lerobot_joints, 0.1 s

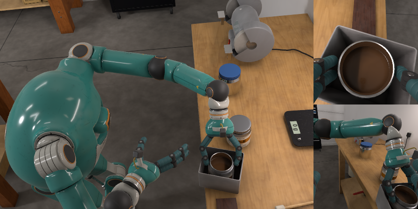R joints 42 43 42 131 105 -86 68, 411 -231 240, 46 87 -17, 88 -44 18, 126, tips 0 -75 146, 12 74 147, -12 74 147. L joints 111 13 -49 47 -90 77 -127, 589 -199 96, 0 -59 -81, -100 0 0, 80, tips 0 49 145, 12 -47 147, -12 -49 147. Torso joints 404. Camera 507 -811 1047, -11 68 -73, 99 2 -13
{"right_j1.pos": 42.0, "right_j2.pos": 42.8, "right_j3.pos": 42.2, "right_j4.pos": 130.9, "right_j5.pos": 105.4, "right_j6.pos": -85.6, "right_j7.pos": 68.4, "right_grip.pos": 100, "right_thumb_x.pos": 0.0, "right_thumb_y.pos": -74.9, "right_thumb_z.pos": 145.6, "right_index_x.pos": 11.5, "right_index_y.pos": 73.6, "right_index_z.pos": 146.7, "right_middle_x.pos": -11.5, "right_middle_y.pos": 73.6, "right_middle_z.pos": 146.7, "left_j1.pos": 111.4, "left_j2.pos": 13.4, "left_j3.pos": -48.6, "left_j4.pos": 47.3, "left_j5.pos": -90.2, "left_j6.pos": 76.5, "left_j7.pos": -126.5, "left_grip.pos": 64, "left_thumb_x.pos": 0.0, "left_thumb_y.pos": 49.2, "left_thumb_z.pos": 145.3, "left_index_x.pos": 11.5, "left_index_y.pos": -47.2, "left_index_z.pos": 147.1, "left_middle_x.pos": -11.5, "left_middle_y.pos": -49.2, "left_middle_z.pos": 147.0, "t1.pos": 404.3}

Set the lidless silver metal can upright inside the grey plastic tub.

{"right_j1.pos": 42.0, "right_j2.pos": 42.9, "right_j3.pos": 42.3, "right_j4.pos": 130.9, "right_j5.pos": 105.5, "right_j6.pos": -85.7, "right_j7.pos": 68.4, "right_grip.pos": 100, "right_thumb_x.pos": 0.0, "right_thumb_y.pos": -74.9, "right_thumb_z.pos": 145.6, "right_index_x.pos": 11.5, "right_index_y.pos": 73.6, "right_index_z.pos": 146.8, "right_middle_x.pos": -11.5, "right_middle_y.pos": 73.6, "right_middle_z.pos": 146.7, "left_j1.pos": 111.4, "left_j2.pos": 13.4, "left_j3.pos": -48.6, "left_j4.pos": 47.2, "left_j5.pos": -90.2, "left_j6.pos": 76.5, "left_j7.pos": -126.6, "left_grip.pos": 67, "left_thumb_x.pos": 0.0, "left_thumb_y.pos": 51.4, "left_thumb_z.pos": 145.3, "left_index_x.pos": 11.5, "left_index_y.pos": -50.1, "left_index_z.pos": 146.9, "left_middle_x.pos": -11.5, "left_middle_y.pos": -50.3, "left_middle_z.pos": 146.9, "t1.pos": 404.4}
